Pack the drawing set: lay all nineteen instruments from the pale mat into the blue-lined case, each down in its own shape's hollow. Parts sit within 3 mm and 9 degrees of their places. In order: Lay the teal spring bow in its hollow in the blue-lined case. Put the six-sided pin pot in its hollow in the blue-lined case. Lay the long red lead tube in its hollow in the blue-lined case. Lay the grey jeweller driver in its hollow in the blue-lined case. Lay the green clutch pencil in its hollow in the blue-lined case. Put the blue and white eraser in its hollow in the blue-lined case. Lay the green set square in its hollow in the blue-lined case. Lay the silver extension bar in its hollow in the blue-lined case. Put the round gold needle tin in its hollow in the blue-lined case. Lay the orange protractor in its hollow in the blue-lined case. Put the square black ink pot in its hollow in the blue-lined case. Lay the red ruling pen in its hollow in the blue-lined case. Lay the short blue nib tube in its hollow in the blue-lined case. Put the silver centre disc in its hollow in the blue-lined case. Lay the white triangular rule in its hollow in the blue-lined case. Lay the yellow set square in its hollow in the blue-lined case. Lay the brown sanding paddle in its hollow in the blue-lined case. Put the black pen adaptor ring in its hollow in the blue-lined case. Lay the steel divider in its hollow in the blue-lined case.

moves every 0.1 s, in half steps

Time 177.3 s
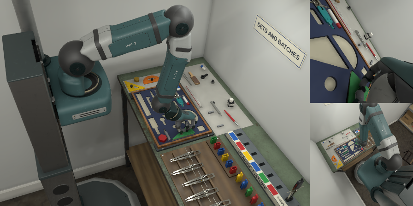C544 R543762475516597482589494546002t518534606i519558607m507545562e521624470

R500506498500498498500
R502510500500500498500t500502500
R502508500t500501500i500499500
R500504500t500499500i500501500
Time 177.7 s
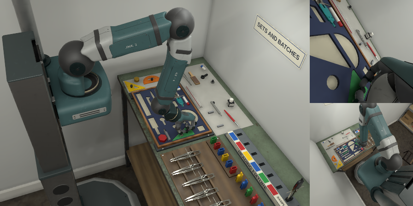C544 R543763475517597482588493546002t518534606i519558608m507545562e522626470

Rt500497500i500504500
Rt500496501i500504500
Rt500497500i499504500m500500501
Rt500499500m500499505
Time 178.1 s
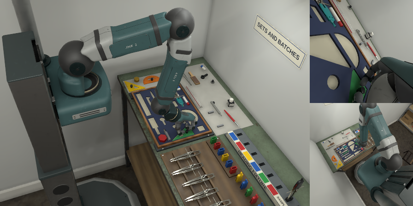C544 R543763475517597482588493546008t518530606i518562608m507545563e522626470

Rm500499506
Rm500500506
Rm500500506
Rm500500505
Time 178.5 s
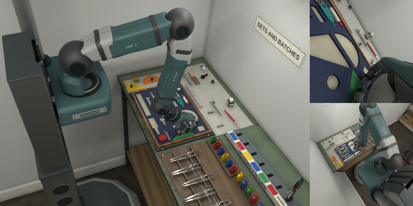C544 R543763475517597482588493546008t518530606i518563608m507544571e522626470

Rm500500502
Rm500500502
R500496500
R500482500
R504470504t500501500
